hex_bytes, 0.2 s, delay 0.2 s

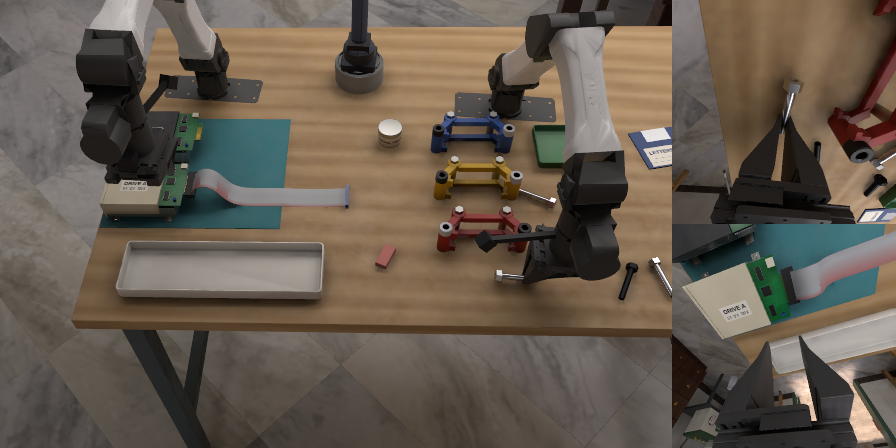R -322 879 793, 3 100 -6, 99 -4 -13, 38. L 281 989 637, -2 100 1, 10 -1 99, 9. Camera 1007, -3 80 61, 100 3 0

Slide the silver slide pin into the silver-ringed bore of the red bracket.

7F099E7D26D26E474F7E394285D6C87C39BC7F3FFF
